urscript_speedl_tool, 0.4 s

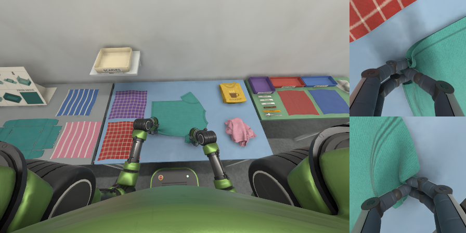R 131 843 262, 1 100 -2, 56 -2 -83, 0, tips 0 -3 140, 12 6 144, -12 7 144. L -146 845 339, -1 100 -2, 50 2 86, 0, tips 0 3 140, 12 -8 144, -12 -1 143. Base. Camera 1621, 0 88 48, 100 0 0

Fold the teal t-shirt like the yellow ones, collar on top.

speedl(in_tool([0.017, -0.029, -0.062, 0.02, 0.01, 0.00]), a=5) # right
rq_move(255) # right
set_thumb([0.000, 0.000, 0.000]) # right
set_index([0.000, 0.000, 0.000]) # right
set_middle([0.000, 0.000, 0.000]) # right
speedl(in_tool([0.003, 0.000, -0.030, -0.02, 0.01, 0.00]), a=5) # left
rq_move(255) # left
set_thumb([0.000, 0.000, 0.000]) # left
set_index([0.000, 0.000, 0.000]) # left
set_middle([0.000, 0.000, 0.000]) # left
set_base([0.000, 0.000, 0.000])
